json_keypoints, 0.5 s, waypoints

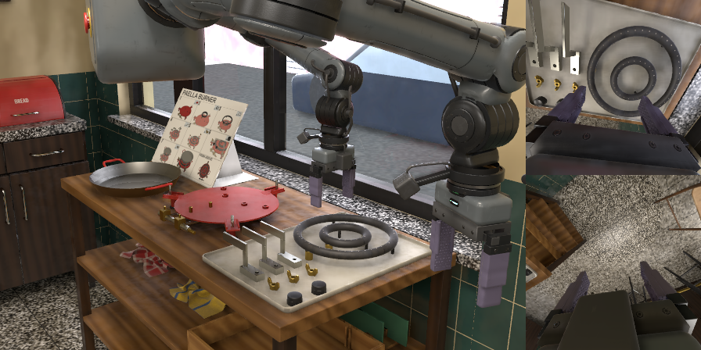R 337 -519 1117, 0 0 -100, 0 -100 0, 94. L 437 132 1001, 0 0 -100, 94 35 0, 94. Base. Camera -124 -1126 1484, 28 91 -30, 95 -30 -1
{"right": {"points": [336.6, -518.7, 1237.4, 336.6, -461.7, 1117.5, 336.6, -575.7, 1117.4]}, "left": {"points": [436.7, 132.4, 1121.0, 490.1, 152.2, 1001.0, 383.4, 112.0, 1001.0]}, "base": [0.0, 0.0, 0.000]}

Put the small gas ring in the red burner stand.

{"right": {"points": [336.6, -518.8, 1237.4, 336.6, -461.7, 1117.4, 336.5, -575.7, 1117.4]}, "left": {"points": [435.1, 136.7, 1086.0, 470.3, 149.4, 966.0, 399.9, 123.5, 966.1]}}
